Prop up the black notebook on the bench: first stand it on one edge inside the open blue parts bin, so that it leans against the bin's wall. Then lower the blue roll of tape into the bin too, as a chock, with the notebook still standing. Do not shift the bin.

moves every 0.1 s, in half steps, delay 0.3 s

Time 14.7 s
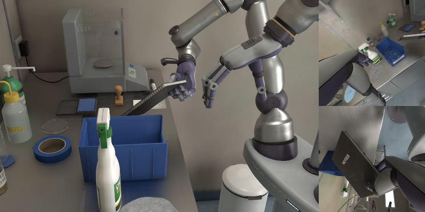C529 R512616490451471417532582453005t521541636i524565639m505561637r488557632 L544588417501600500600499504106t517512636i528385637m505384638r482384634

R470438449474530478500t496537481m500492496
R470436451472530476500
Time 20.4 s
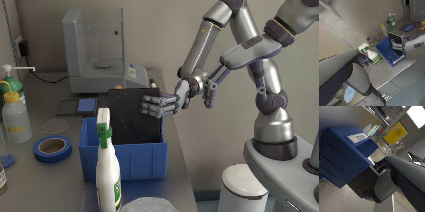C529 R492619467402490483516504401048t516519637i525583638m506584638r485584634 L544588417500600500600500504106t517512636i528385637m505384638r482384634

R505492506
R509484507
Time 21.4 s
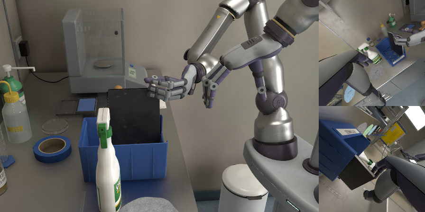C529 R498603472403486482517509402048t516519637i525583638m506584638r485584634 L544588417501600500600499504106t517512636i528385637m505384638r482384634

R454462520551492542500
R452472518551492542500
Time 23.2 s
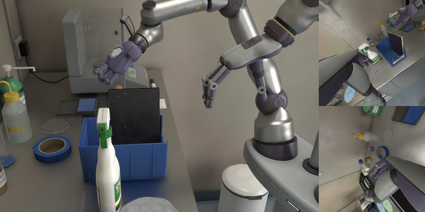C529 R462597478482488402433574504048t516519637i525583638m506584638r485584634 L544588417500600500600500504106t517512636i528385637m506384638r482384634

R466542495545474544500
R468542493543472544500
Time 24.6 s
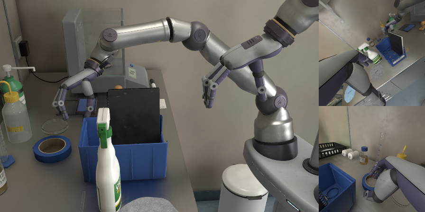C529 R438637472504590456411483457048t516519637i525583638m505584638r485584634 L544588417500600500600500504106t517512636i528385637m505384638r482384634

R485530491525482518500
R491520493517488511500
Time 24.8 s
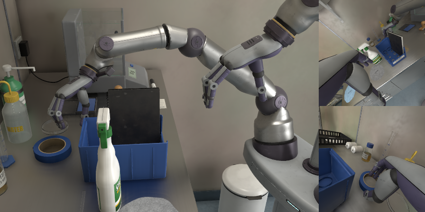C529 R433645470496597475422481440048t516519637i525583638m506584638r485584634 L544588417500600500600500504106t517512636i528385637m506384638r482384634

R494508496
R498502498502498502500
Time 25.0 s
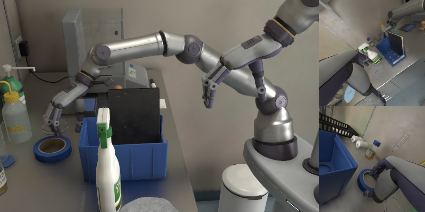C529 R431648470490598484428482433048t516519637i525583638m506584638r485584634 L544588417500600500600500504106t517512636i528385637m505384638r482384634

hold
hold
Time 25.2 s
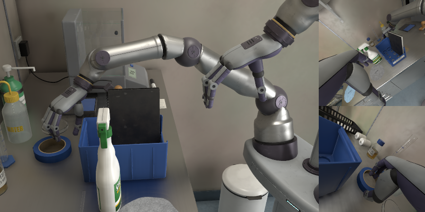C529 R431649469488599488430483430048t516519637i525583638m505584638r485584634 L544588417500600500600500504106t517512636i528385637m505384638r482384634

R500506500t500503500i500498500m500497500r500497500
R498512500t500505500i500495500m500495500r500495500
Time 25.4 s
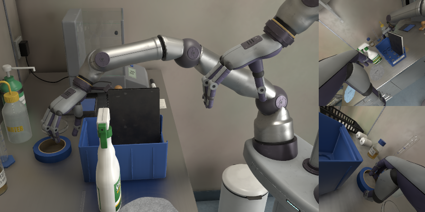C529 R431649469488598488431483430048t516519637i525583638m506584638r485584634 L544588417500600500600500504106t517512636i528385637m506384638r482384634

R498522500t500505500m500495500r500495500
R498530498t500504500i500496500m500495500r500495500
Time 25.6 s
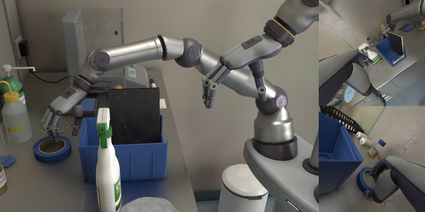C529 R430650469488598488431483430047t516520637i525583638m505583638r485583634 L544588417500600500600500504106t517512636i528385637m505384638r482384634

R498528498t500504500i500496500m500495500r500495500
R500518500i500496500m500495500r500494500
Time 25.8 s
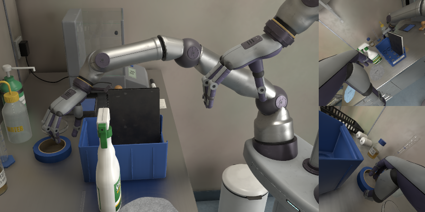C529 R430651469488598488431483430041t517522637i525580638m506580638r486580634 L544588417500600500600500504106t517512636i528385637m505384638r482384634

R500508502t500503500i500496500m500495500r500494500
Rt500504500i500496500m500495500r500494500
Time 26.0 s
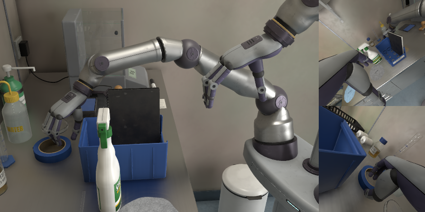C529 R430655469488599488431483430036t517525637i525578638m505577638r486577634 L544588417500600500600500504106t517512636i528385637m506384638r482384634

Ri500496500m500495500r500494500
Rt500504500i500496500m500495500r500494500
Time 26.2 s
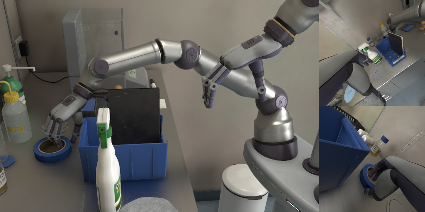C529 R430656469488598488431483430031t517527637i525575638m506574638r486574634 L544588417500600500600500504106t517512636i528385637m506384638r482384634

Rt500504500i500496500m500495500r501494500
Rt500499500i500496500m500495500r500499500
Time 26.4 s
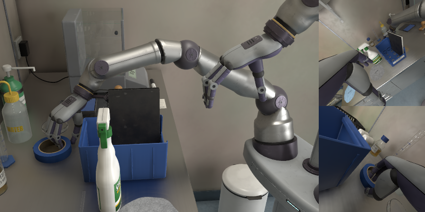C529 R430656469488598488431483430026t517529637i524573638m506571638r487570634 L544588417500600500600500504106t517512636i528385637m506384638r482384634

Ri500496500m500495500
Ri500501500m500495500
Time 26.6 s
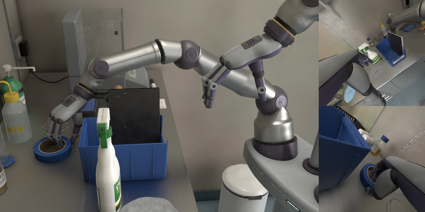C529 R430656469488598488431483430022t517530637i524570638m505568638r487567634 L544588417500600500600500504106t517512636i528385637m506384638r482384634

Rm500495500
Rm500495500
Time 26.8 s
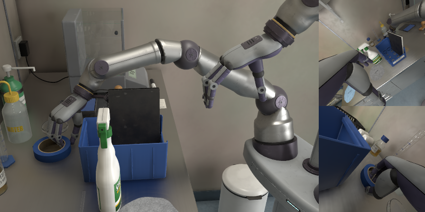C529 R430656469488598488431483430020t517530637i524568638m506564638r487566634 L544588417500600500600500504106t517512636i528385637m506384638r482384634

Rt500502500i500499500m500501500r500499500
Rt500507499i500496499m500500499r500498499
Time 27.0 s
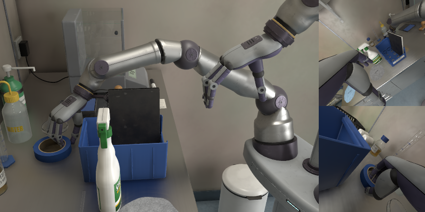C529 R430656469488598488431483430019t517529637i524568638m505561638r487566634 L544588417500600500600500504106t517512636i528385637m505384638r482384634

Rt500509499i500495499
R500494500t500506499i500497499
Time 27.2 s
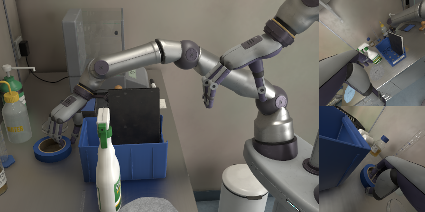C529 R430656469488598488431483430019t517529637i524570638m505559638r487566634 L544588417500600500600500504106t517512636i528385637m506384638r482384634

R502484500500502500500t500506499m500498499
R504464502498504500500t500506498i500497499
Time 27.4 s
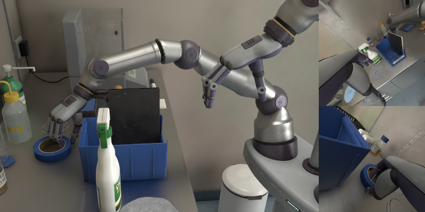C529 R430656469488598488431483430016t517531637i524568638m506560638r487565634 L544588417500600500600500504106t517512636i528385637m505384638r482384634

R508446503494508500500t500507498i500496499m500497499
R512426501492514499500t500508498
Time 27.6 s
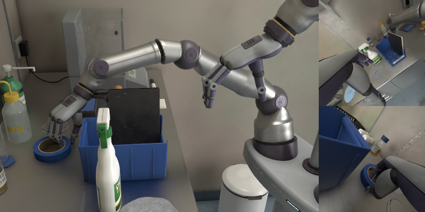C529 R430656469488599488430483430016t517532637i524568638m505560638r487566634 L544588417500600500600500504106t517512636i528385637m506384638r482384634

R516412497490518499500t500509498i500495499
R521406488488522499500t500510497m500496498r500498499
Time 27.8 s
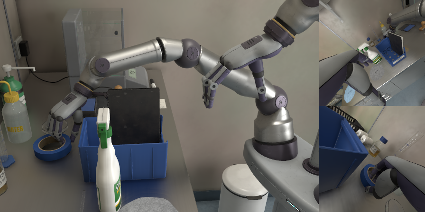C529 R431651469488598487429482432015t517532637i524568638m506560638r487566634 L544588417500600500600500504106t517512636i528385637m505384638r482384634

R526408476486526497500i500495498
R533418461491528493500t500511497i499493498m500495498
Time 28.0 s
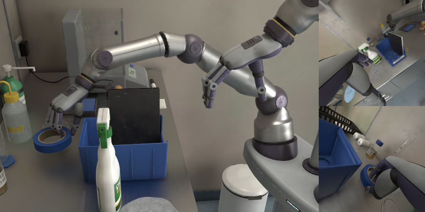C529 R432643469487598484425480437015t517532636i524567638m505560638r487566634 L544588417501600500600499504106t517512636i528385637m506384638r482384634

R542428447495528492500
R554442432499530492500
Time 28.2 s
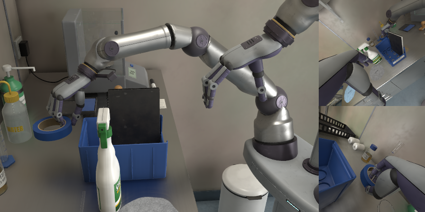C529 R435632467487597481420478445014t517533636i524567638m506560638r487566634 L544588417501600500600499504106t517512636i528385637m506384638r482384634

R562454427501530492500
R570470430505530492500
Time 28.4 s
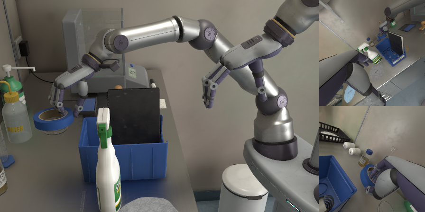C529 R440622461488597479412480456014t517532636i524566638m505559638r487565633 L544588417501600500600499504106t517512636i528385637m505384638r482384634

R577478438506530495500
R589486447508528501500
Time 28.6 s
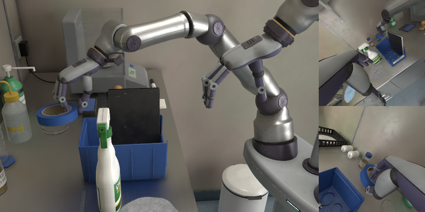C529 R445618455489597481408482464014t517532636i524566638m506559638r487565633 L544588417501600500600499504106t517512636i528385637m505384638r482384634

R594494460508524505500
R601504472508522505500
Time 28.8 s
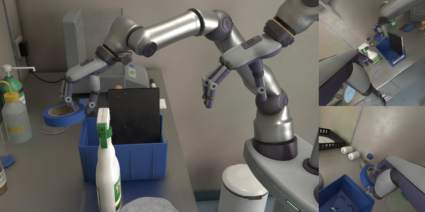C529 R453616448489598484405485474014t517532636i524566638m505559638r487565633 L544588417501600500600499504106t517512636i528385637m506384638r482384634

R597512488508520505500
R586516501508518503500
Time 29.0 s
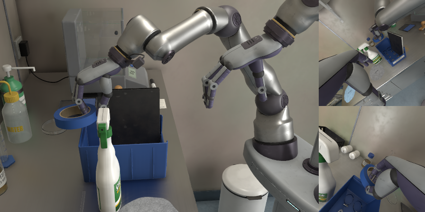C529 R463615443487598489403485483014t517532636i524566638m506559638r487565633 L544588417501600500600499504106t517512636i528385637m506384638r482384634

R572518506508514501500
R550516508506510500500
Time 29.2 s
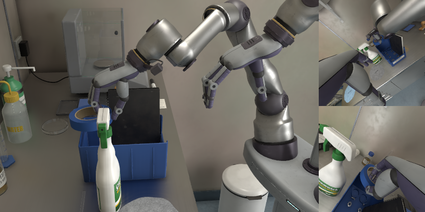C529 R474615441484598493402484490014t517532636i524566638m506559638r487565633 L544588417501600500600499504106t517512636i528385637m506384638r482384634

R531512509504508498500
R514506505
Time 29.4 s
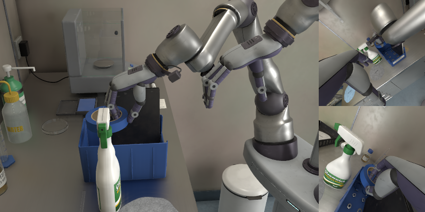C529 R484618442482598497402482497014t517532636i524566638m505559638r487565633 L544588417501600500600499504106t517512636i528385637m506384638r482384634

hold
hold
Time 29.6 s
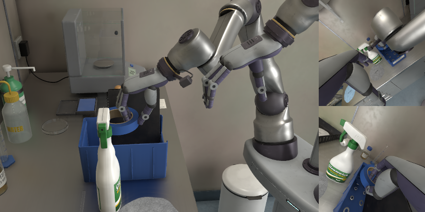C529 R488619443482598500402482499014t517532636i524566638m505559638r487565633 L544588417501600500600499504106t517512636i528385637m505384638r482384634

hold
R500510500
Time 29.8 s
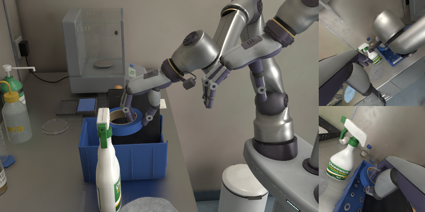C529 R489619443483598500402483500014t517532636i524566638m505559638r487565633 L544588417500600500600500504106t517512636i528385637m506384638r482384634

R502522502502498500500
R504540502502496502500
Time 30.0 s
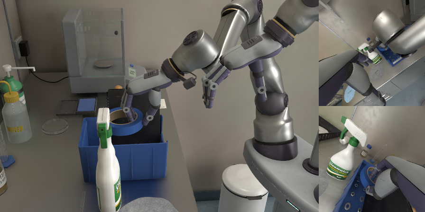C529 R488619443483599500401483500014t517532636i524566638m505559638r487565633 L544588417500600500600500504106t517512636i528385637m506384638r482384634

R504556502
R502568500
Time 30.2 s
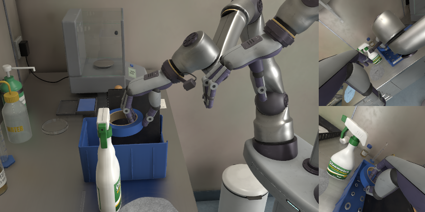C529 R489621443483599500401483499014t517532636i524566638m506559638r487565633 L544588417500600500600500504106t517512636i528385637m505384638r482384634

R502572496500502500500
R502574494500504500500
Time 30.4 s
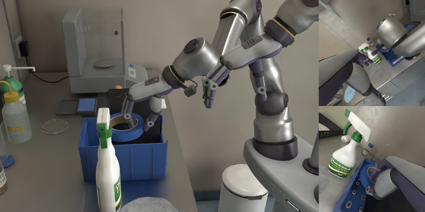C529 R489627443482598500402482498014t517532636i524566638m505559638r487565633 L544588417500600500600500504106t517512636i528385637m506384638r482384634

R502568494500504500500
R502558496500504500500
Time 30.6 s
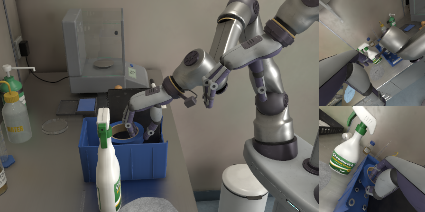C529 R489635443482598501402482498014t517532636i524566638m506559638r487565633 L544588417500600500600500504106t517512636i528385637m506384638r482384634

R504548498
R504538498
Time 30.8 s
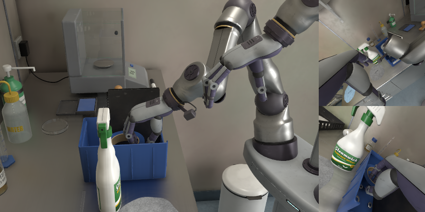C529 R490643442482598501402482500014t517532636i524566638m505559638r487565633 L544588417500600500600500504106t517512636i528385637m505384638r482384634

R502528498
R500518500
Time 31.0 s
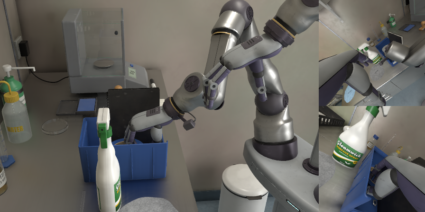C529 R490648442482598501402482501014t517532636i524566638m506559638r487565633 L544588417500600500600500504106t517512636i528385637m505384638r482384634

R500510500
hold
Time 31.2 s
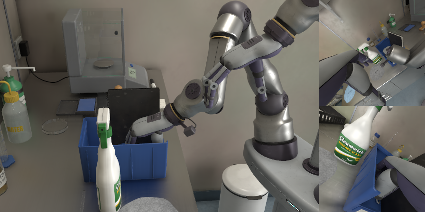C529 R490652442482598501402482501014t517532636i524566638m506559638r487565633 L544588417500600500600500504106t517512636i528385637m505384638r482384634

hold
hold
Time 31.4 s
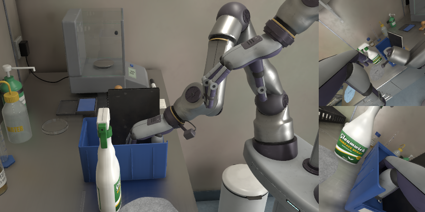C529 R490653442482598501402482501014t517532636i524566638m505559638r487565633 L544588417500600500600500504106t517512636i528385637m505384638r482384634

R500500500t500506499i500497499m500498499r500499500
R498500500t501500500i500501500m500499500r500499500
Rt500499500m500501500r500501500
Rt500499500i500502500m500502500r500502500
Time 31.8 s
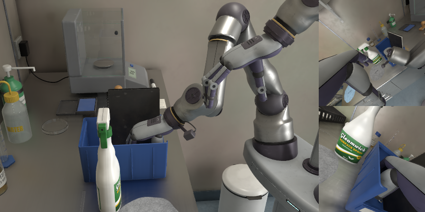C529 R490653442482598501402482501014t517532636i524566638m505559638r487565633 L544588417500600500600500504106t517512636i528385637m505384638r482384634

Rt500498500i500502500m500503500r500503500
Rt500498500i500503500m500503500r500503500
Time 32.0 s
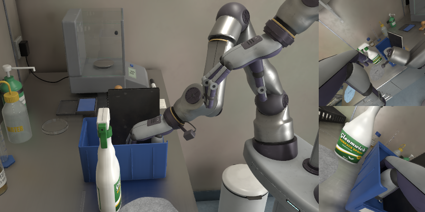C529 R490653442482598501402482501016t517531637i524567638m505560638r487565634 L544588417500600500600500504106t517512636i528385637m506384638r482384634

Rt499495500i501506500m500509500r499507500
R498500500i500505500m500512500
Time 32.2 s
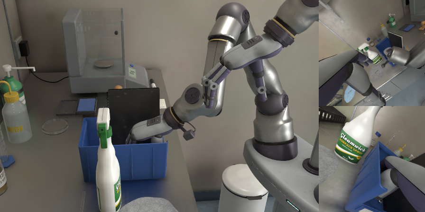C529 R490653442482598501402482501018t517530637i524568638m506561638r487567634 L544588417500600500600500504106t517512636i528385637m506384638r482384634

Rt499499500
Rt500502500r500502500
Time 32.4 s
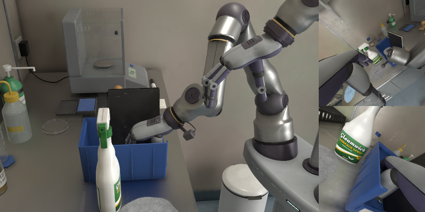C529 R490653442482598501402482501023t517528637i524571638m506565638r487570634 L544588417500600500600500504106t517512636i528385637m506384638r482384634

R500498500t500503500
R500494500
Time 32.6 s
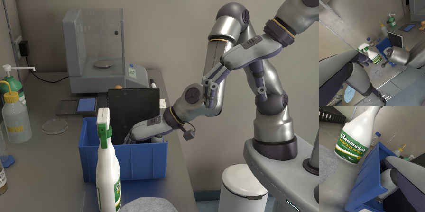C529 R490653442482598501402482501031t517526637i524574638m506572638r486574634 L544588417500600500600500504106t517512636i528385637m506384638r482384634

R498484500
R498472500
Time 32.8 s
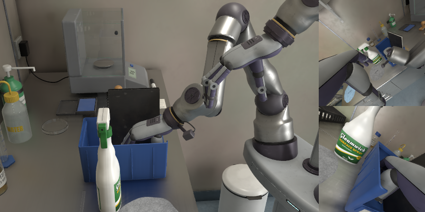C529 R490653442482598501402482501031t517527637i525574638m505574638r486575634 L544588417500600500600500504106t517512636i528385637m506384638r482384634

R500454502
R504438504
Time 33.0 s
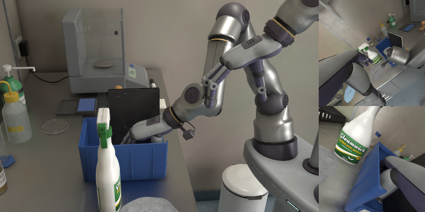C529 R490652442482598501402482501030t517528637i525574638m505575638r486575634 L544588417500600500600500504106t517512636i528385637m506384638r482384634

R511426509502498498500
R521416512502494498500
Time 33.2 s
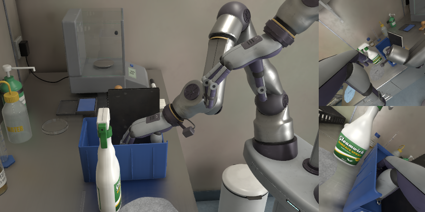C529 R490649442482598501402482501029t517528637i525574638m506575638r486575634 L544588417500600500600500504106t517512636i528385637m506384638r482384634

R533412517500490496500
R544410522500486494500
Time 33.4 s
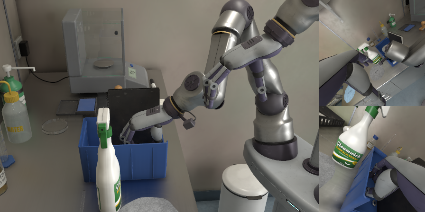C529 R490641442482598501402482501029t517528637i525574638m506575638r486575634 L544588417501600500600499504106t517512636i528385637m506384638r482384634

R552412524502484494500
R556414525502484494500
